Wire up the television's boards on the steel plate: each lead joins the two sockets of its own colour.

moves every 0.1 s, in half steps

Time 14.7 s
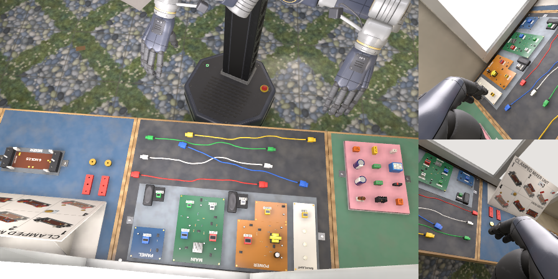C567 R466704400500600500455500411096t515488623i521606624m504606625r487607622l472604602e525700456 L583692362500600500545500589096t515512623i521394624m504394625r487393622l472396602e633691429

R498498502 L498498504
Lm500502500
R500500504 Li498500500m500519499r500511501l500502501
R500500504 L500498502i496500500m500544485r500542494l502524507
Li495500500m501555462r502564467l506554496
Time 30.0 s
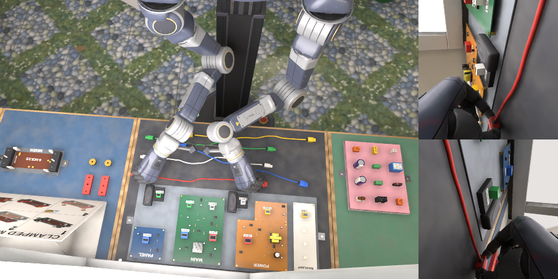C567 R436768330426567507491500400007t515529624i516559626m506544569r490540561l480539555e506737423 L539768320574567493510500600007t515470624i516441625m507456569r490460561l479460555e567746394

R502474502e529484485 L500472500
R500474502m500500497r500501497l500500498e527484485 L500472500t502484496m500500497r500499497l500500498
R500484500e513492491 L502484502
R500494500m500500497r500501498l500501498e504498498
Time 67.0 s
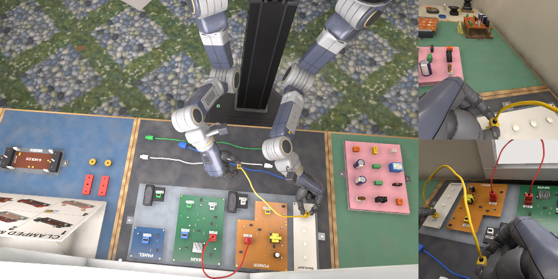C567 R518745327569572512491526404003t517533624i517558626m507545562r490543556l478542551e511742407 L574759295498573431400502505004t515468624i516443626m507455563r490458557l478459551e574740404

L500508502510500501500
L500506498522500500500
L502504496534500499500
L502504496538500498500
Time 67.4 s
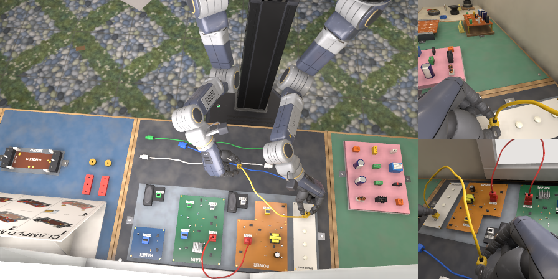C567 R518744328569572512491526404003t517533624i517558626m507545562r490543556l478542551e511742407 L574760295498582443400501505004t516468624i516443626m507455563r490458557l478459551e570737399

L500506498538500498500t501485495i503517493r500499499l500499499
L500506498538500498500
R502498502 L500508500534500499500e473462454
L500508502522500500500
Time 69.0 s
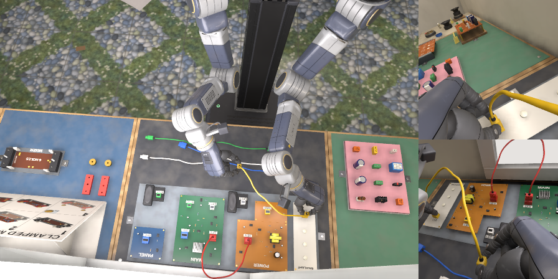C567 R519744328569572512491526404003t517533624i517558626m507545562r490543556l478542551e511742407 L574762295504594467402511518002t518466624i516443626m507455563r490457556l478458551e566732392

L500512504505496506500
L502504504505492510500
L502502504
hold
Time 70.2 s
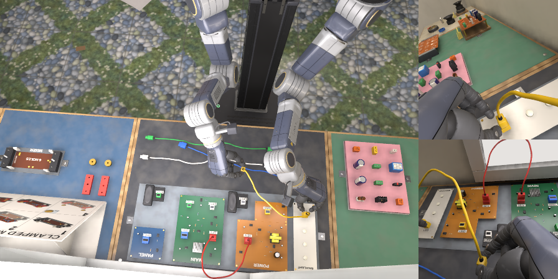C567 R522745326567574498472524407003t517533624i517558626m507545562r490543556l478542551e511744413 L575759299502595469401506515007t517469624i516440626m507455563r490457556l478458551e565732392

R526502495495536507500 L513468549500506502500t499511500i499488499m500502503r500502504l501502503
R528504495496536504500 L518472542498514504500t499510500i500488499m500501503r500501504l500501503
R527504493496536504500 L522480534497522506500t499507500m500501507r500502507l501502505
R527504491494538505500 L524486524495528509500t499503500i500496500m500500506l500501503
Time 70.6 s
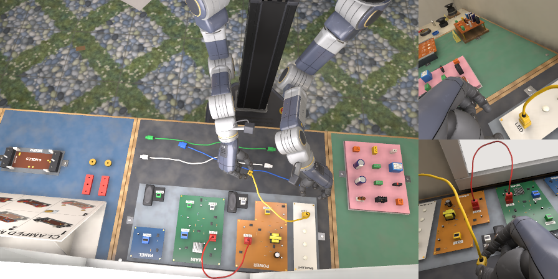C567 R528746323561576478446519418003t517533624i517558626m507545562r490543556l478542551e509746422 L578754307494594467404503528022t516479624i515428625m507456568r490459562l478460555e570738401

R527504491494538505500 L526490518495532509500t499501500m499500506r500500504
R527504493496536504500 L526492516495536509500m499500505r500500502l500500502
R527502493496536504500e520496500 L528492515495536509500r500500502
R527504493495538507500e528494497 L528492515495534511500m500500502
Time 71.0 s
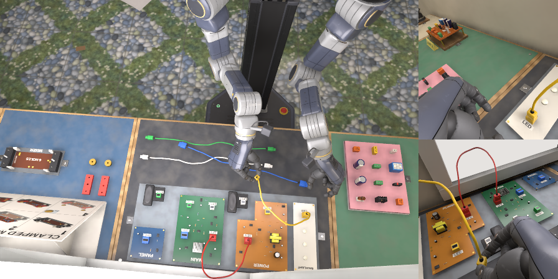C567 R533747320549577460425514436003t517533624i517558626m507545562r490543556l478542551e510746424 L583752310478592468415498552023t515480624i515427625m506457574r490459565l478460558e581743408

R529504491495538507500 L526492516495534511500r500500502l501500502
R527504491496538504500 L528492515493534509500
R527504491496538504500 L525492514493536509500
R527504491494536505500 L525492514495536511500
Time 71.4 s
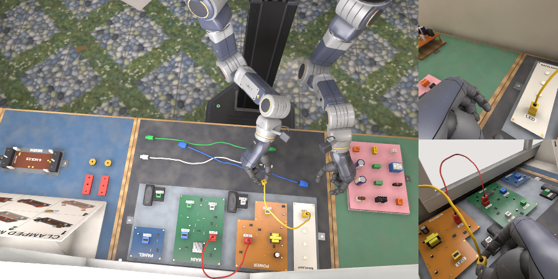C567 R539748318532577445409509459003t517533624i517558626m507545562r490543556l478542551e518744421 L589750314463589472432495573023t515480624i515427625m506457574r490459566l479460559e590746414

R527504491494536505500 L526490516495534511500
R525506489496536504500 L524490516495534511500
R522508484496536504500 L523492514495534511500
R517514470497534506500 L523492514493536509500
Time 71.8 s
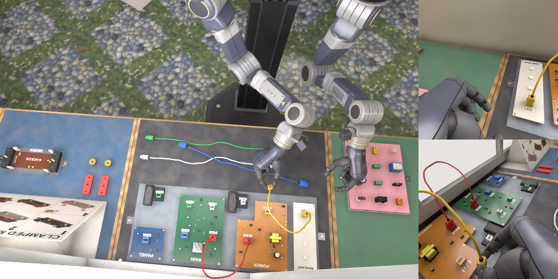C567 R544750314513576436401504485003t517533624i517558626m507545562r490543556l478542551e529739416 L594748317450584480454494589023t515480624i515427625m506457574r490459567l479460559e593747415

R508520457496532504500 L523492514493536509500
R501526448496530502500 L521492512495536511500
R496528444496526502500 L521492512495536511500
R496522456498518502500 L521490514495536509500e484488441
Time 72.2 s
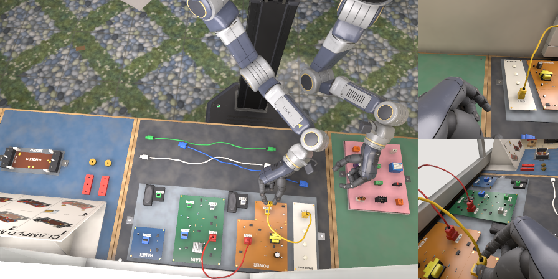C567 R544756302496575434400501507003t517533624i517558626m507545562r490543556l478542551e538730404 L599747320440579491480496598023t515480624i515427625m506457574r490459567l479460559e591746408

R495516472498512502500 L521490514495534509500e490484437
R497508488 L521492514495534509500e500484438
L519492512495530509500e506484443
L513492509495524507500
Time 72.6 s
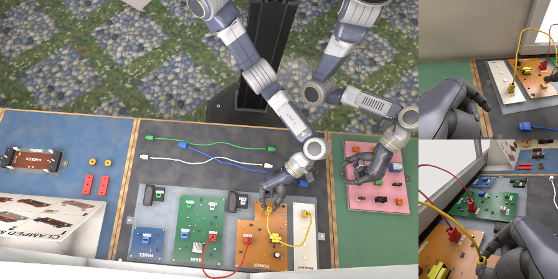C567 R544757299493574433401501511003t517533624i517558626m507545562r490543556l478542551e539727399 L604745322434575503504499600023t515480624i515427625m506457574r490459567l479460559e591742395

L509496507496516502500
hold
hold
L498498502
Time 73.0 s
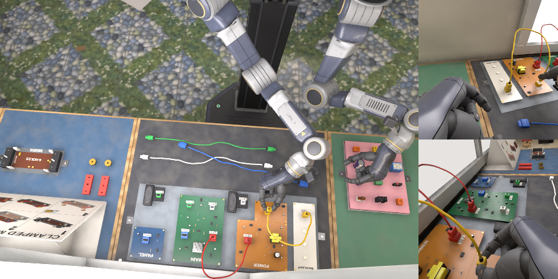C567 R544757299494574433401501510003t517533624i517558626m507545562r490543556l478542551e539727399 L605745323434575506509500600023t515480624i515427625m506457574r490459567l479460559e592741392

hold
L498498502
hold
L496498502
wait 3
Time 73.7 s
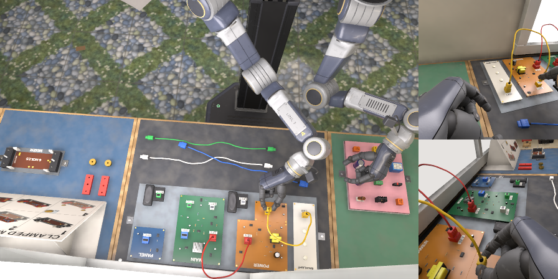C567 R544758299494574433401501510003t517533624i517558626m507545562r490543556l478542551e539727399 L604744323434575506509500600023t515480624i515427625m506457574r490459567l479460559e592741392

R498502500502500504500
R498506498503500508500
R498506498
R498508500
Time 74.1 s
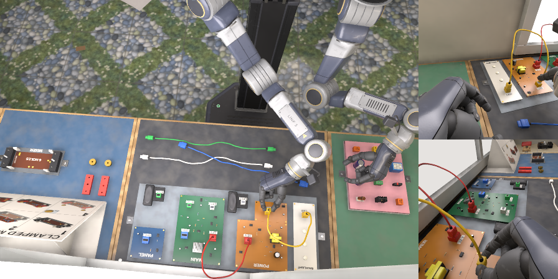C567 R543759298491575434401497510003t517533624i517558626m507545562r490543556l478542551e539726398 L604744323434575506509500600023t515480624i515427625m506457574r490459567l479460559e592741392

R500508502502500500500
R498508502508500499500
R498506500520500498500
R498504498530502497500
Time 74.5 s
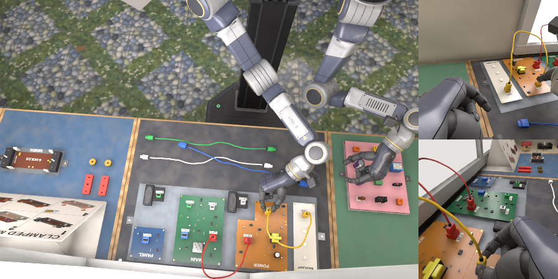C567 R543760298491578438401497510003t517533624i517558626m507545562r490543556l478542551e540724396 L604744323434575506509500600023t515480624i515427625m506457574r490459567l479460559e592741392

R498504496536502494500
R498506496538500494500
R496506498536500496500
R496506500532500497500
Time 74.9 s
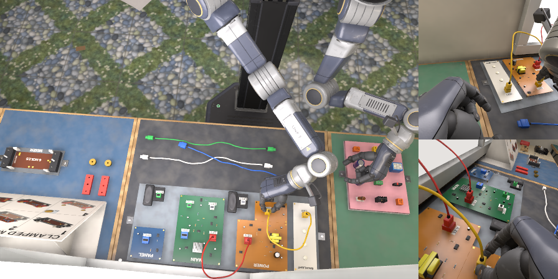C567 R544760298493592462401497510003t517533624i517557626m507545562r490543556l478542551e542714386 L604744323434575506509500600023t515480624i515427625m506457574r490459567l479460559e592741392

R496508502522500498500t500515495
hold
hold
hold
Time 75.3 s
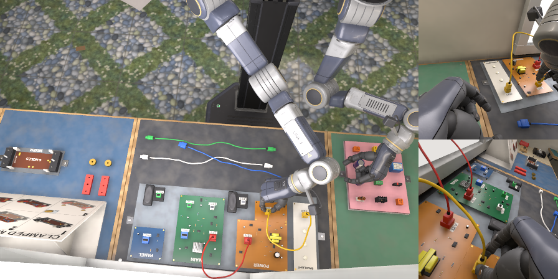C567 R544760298494595470401497510003t517533624i517557626m507545562r490543556l478542551e542709382 L604744323434575506509500600023t515480624i515427625m506457574r490459567l479460559e592741392

hold
hold
R499508508502494504500t500519494i503480492m500500501
R499510510503490508500t501528488i505471485l500500501
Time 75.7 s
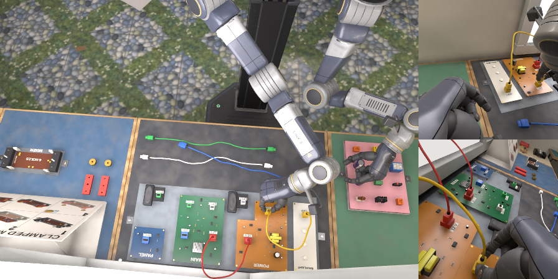C567 R544760298493595470400496508003t518533624i520557626m507545563r490543556l478542551e542710383 L604744323434575506509500600023t515480624i515427625m506457574r490459567l479460559e592741392

R499512508503490508500t501531487i503468483
R499516506t499532486
R499522506502496504500t501531486m500500499l501500500
R499526506503494506500
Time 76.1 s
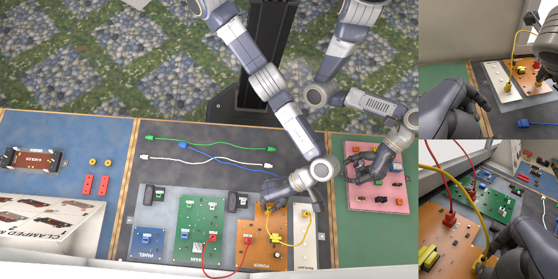C567 R544760298490595469400491503002t518534624i516557625m507545563r490543556l478542551e542711383 L604744323434575506509500600023t515480624i515427625m506457574r490459567l479460559e592741392

R499528508 L498500500
R497530508504496502500
R497530506
hold
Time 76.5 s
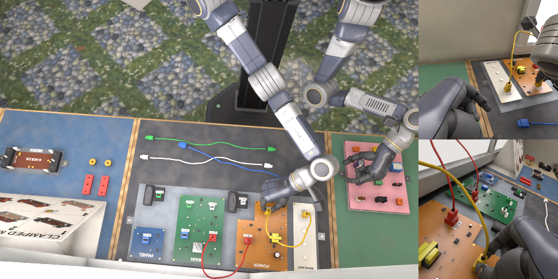C567 R544762298489594468401489501002t518535624i516558626m507545562r490543556l478542551e542712384 L604744323434575506509500600023t515480624i515427625m506457574r490459567l479460559e592741392

R497512506504504496500
R495502507503508492500
R495502507503506494500
hold
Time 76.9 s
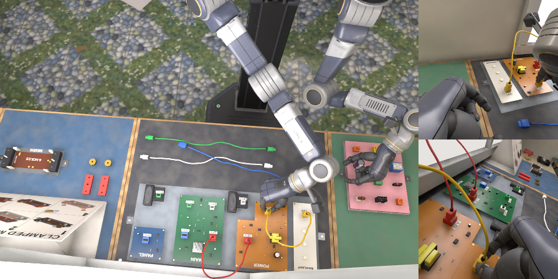C567 R544762298492595470400492504002t518534624i516557626m507545562r490543556l478542551e542712384 L604745323434575506509500600023t515480624i515427625m506457574r490459567l479460559e592741392

hold
hold
hold
R497502506t501524491i505476489 L492500503502502496500t500504500i500497500
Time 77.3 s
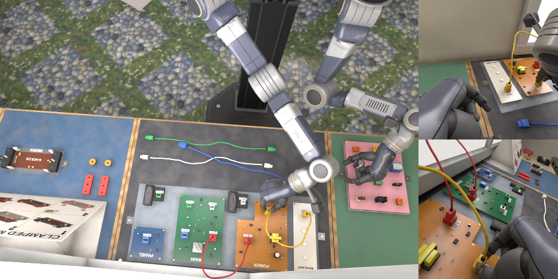C567 R544761298492595470400492504002t518534624i516557626m507545562r490543556l478542551e542712384 L604745323434575506509500600023t515480624i515427625m506457574r490459567l479460559e592741392

R497500508t500508497i501491497 L486500501503504490500
R498492518t500499500i500501500 L476500498506504481500t500503500
R497484530t500498500i500502500 L470502499508506475500
R495472547502498502500t499498500i500504500e512530543 L466502499509508471500
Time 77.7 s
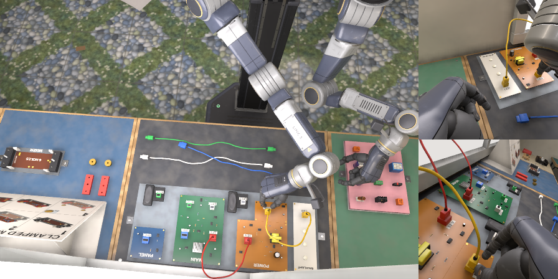C567 R543759302492595471400492504004t518532624i516558626m507545562r490543556l478542551e542714387 L599746323447584513513493599028t515483624i515424625m506456574r490459567l479460559e591741392

R489466555504496504500t499495500i499508500m500500502r500499501l500499501 L462502498511506469500
R475474555511490505500t498487500i499515500r500499502l500500503 L462504498511506467500
R463484548517484508500t498487500i499515500m500499507r500498506l500498505 L461506496509508467500
R452492541521480512500t498490500m500499504r500499504l500499503 L463504496505508467500
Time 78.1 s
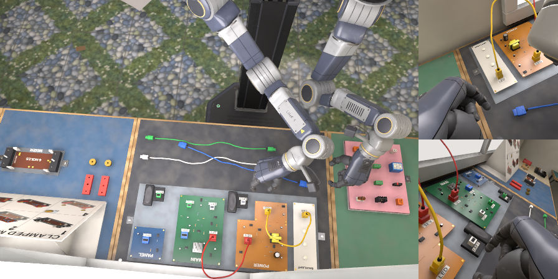C567 R537754314489597479401487493024t516520624i515574626m507544567r490541560l478540555e542723397 L592747322470593522515482597028t515483624i515424625m506456574r490459567l479460559e589741392

R445496538523476514500m500499508r500497504l501497504 L466504499501508468500
R444496540524476516500r500498503l501499503 L470502503495506468500
R444496540524476516500m500500505r500499503l501499503 L474502503489506469500
R443498538525476514500 L476502502485508469500
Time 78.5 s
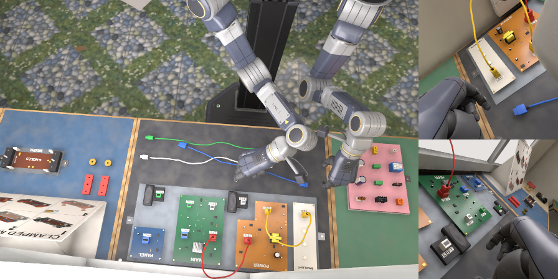C567 R525754322481598494406480472028t515517624i515576626m507544573r490539564l479539558e535731404 L587748322495598518516483597028t515483624i515424625m506456574r490459567l479460559e588742395

R443498538525476514500r500501501l500500501 L476504502485508469500
R443498538524476516500r500501501 L476504502485508469500
R443498538524476516500r500501501 L476504504485508469500
R444498540523476514500r500501502e469524529 L476504504485508469500
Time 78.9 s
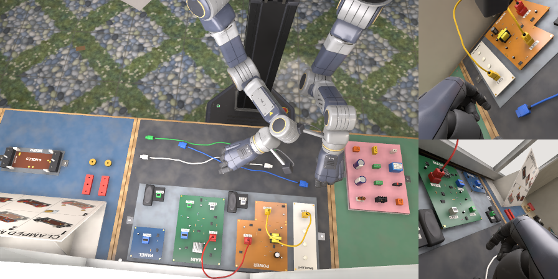C567 R513753330472596506414478453028t515517624i515576626m507544574r490540565l478539559e527738409 L584749321516598507518490598028t515483624i515424625m506456574r490459567l479460559e589744402

R446498540525476514500r500500501 L476504502485508471500
R446498540526476516500 L478506502485508471500
R443498538524476516500 L478506504485508469500
R445500538523474514500 L476506504485506469500
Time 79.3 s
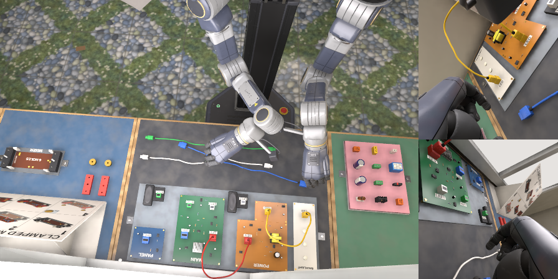C567 R499753340458589518429480432028t515517624i515576626m507544574r490540566l478539559e519743416 L579750321541591493523497597028t515483624i515424625m506456574r490459567l479460559e591745407

R446500540523474514500 L476508502485506469500
R446498540524476516500 L478516502485508469500
R446500540526476516500 L480528504487508469500
R449508537525476514500 L482542504489506469500
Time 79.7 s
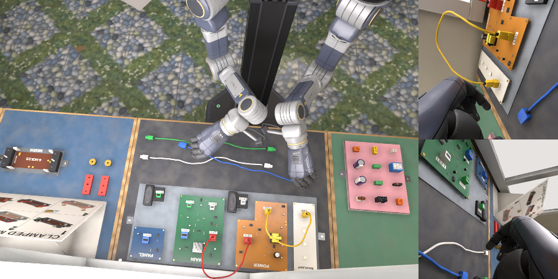C567 R486753349444579525446488417028t515517624i515576626m507544574r490540566l478539559e508746424 L575755321561577481528501596028t515483624i515424625m506456574r490459567l479460559e594746411

R453518535523478514500 L484548502491504473500
R459534532521478514500 L488542501496504478500
R466544525519480512500 L492530501497502486500
R478540518515484509500 L496514502
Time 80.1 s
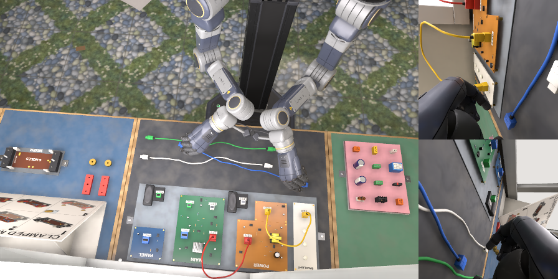C567 R477760355433569527461497408028t515517624i515576626m507544574r490540566l478539559e497747434 L573762321571567477530500595028t515483624i515424625m506456574r490459567l479460559e595747413

R487528513511490505500 L500504502500500498500
R495514507
hold
R500500502500500500500 L500498502
hold
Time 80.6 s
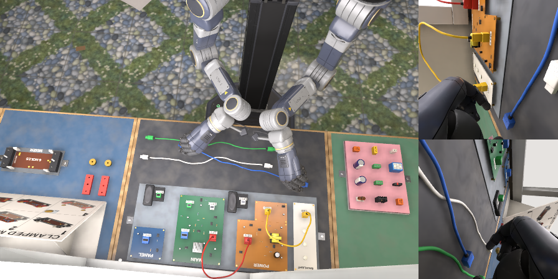C567 R476763356431567527464500407028t515517624i515576626m507544574r490540566l478539559e493747437 L573763321571566477530500595028t515483624i515424625m506456574r490459567l479460559e595747413

hold
hold
R502498500 L502500502
R504498500 L504500500
R502498502
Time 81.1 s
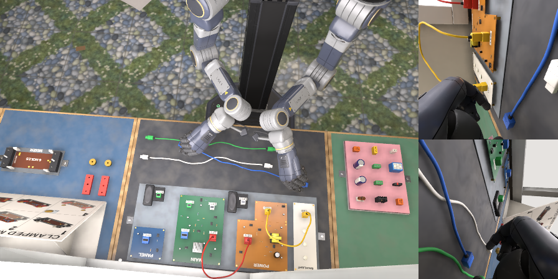C567 R476763356431567527464500407028t515517624i515576626m507544574r490540566l478539559e494747436 L573763321571567477530500595028t515483624i515424625m506456574r490459567l479460559e595747413

hold
hold
R508500519512500497500
R516502537523500492500
R520504542527500489500
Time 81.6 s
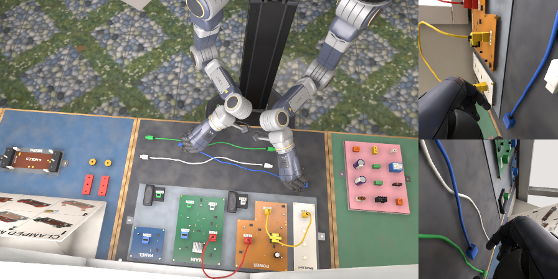C567 R478763360433566533464509407028t515517624i515576626m507544574r490540566l478539559e494747436 L573763321571567477530500595028t515483624i515424625m506456574r490459567l479460559e595747413

R518506540525500489500
R511512527516500494500
R503516510506500497500
R500516502
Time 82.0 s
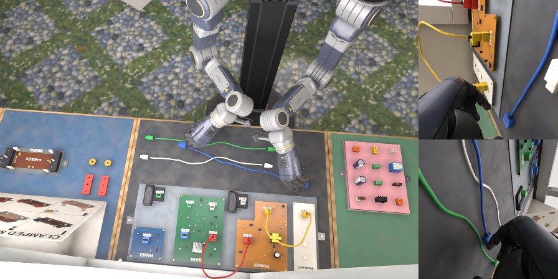C567 R480766366436565541465523409028t515517624i515576626m507544574r490540566l478539559e493747437 L573763321571567477530500595028t515483624i515424625m506456574r490459567l479460559e595747413

R500512502
R500506502
R500502498
R497500494i501502500
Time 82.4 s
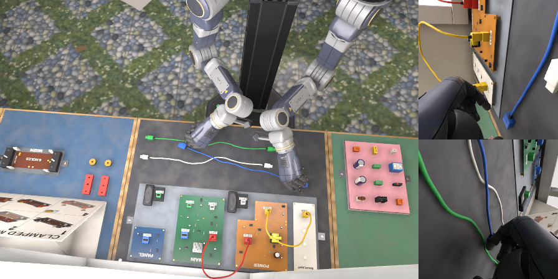C567 R480767365436565541465523409028t515517624i515576626m507544574r490540566l478539559e493747437 L573763321571567477530500595028t515483624i515424625m506456574r490459567l479460559e595747413

R495498488i500501500
R495498486
R495498486
R497490492
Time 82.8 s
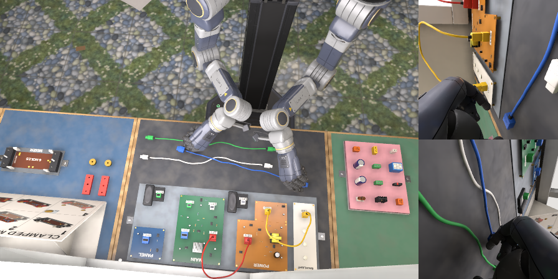C567 R479767363436565541465523409028t515517624i515577626m507544574r490540566l478539559e495747435 L573763321571567477530500595028t515483624i515424625m506456574r490459567l479460559e595747413

R498482496
R497484492492496503500
R494490482484492506500
R491492475480490506500
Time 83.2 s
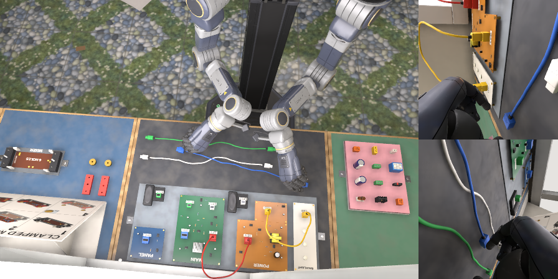C567 R478764359434566535467517407028t515517624i515577626m507544574r490540566l478539559e495747435 L573763321571567477530500595028t515483624i515424625m506456574r490459567l479460559e595747413

R489490473479490506500
R489492475480490506500
R492494479482490506500
R497494488
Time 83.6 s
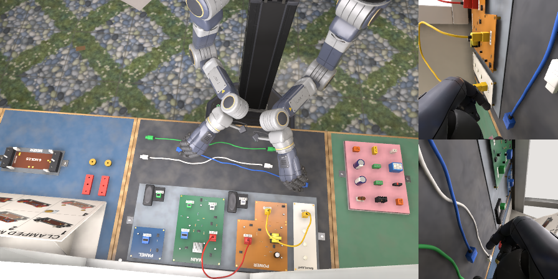C567 R476763353429567520474502403028t515517624i515577626m507544574r490540566l478539559e492747438 L573763321571567477530500595028t515483624i515424625m506456574r490459567l479460559e595747413

hold
hold
R500500502
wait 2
R500500502
hold
R500500502
hold
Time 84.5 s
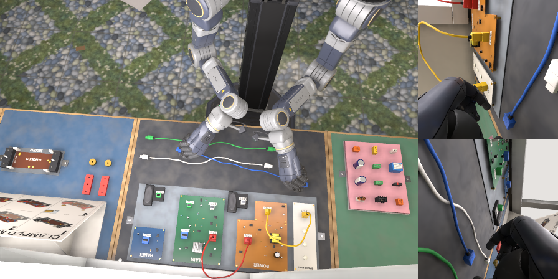C567 R475763352428567519475501403028t515517624i515577626m507544574r490540566l478539559e492747438 L573763321571567477530500595028t515483624i515424625m506456574r490459567l479460559e595747413

hold
R498508500498498502500t499505500i500494500 L502510504t500494500i500505500
R498518498 L502520504500500502500
R498522498t500505500i500494500 L502522504i500505500
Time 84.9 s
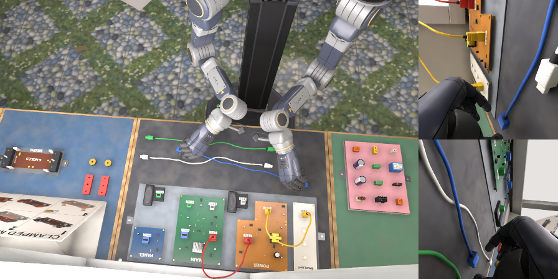C567 R475765352428567518476500403022t515521624i515572626m507544574r490540566l478539559e491746439 L573766321571567478530500595021t515478624i515428626m506456574r490459567l479460559e596747414

R498522498500498500500t500504500i500494500 L502522504t500496500i500505500
R500516500t500503500i500494500 L500516502t500496500i500505500
R500512502t500503500i500494500 L500510502i500505500
R500508502t500504500i500494500 L500506502t500496500i500505500
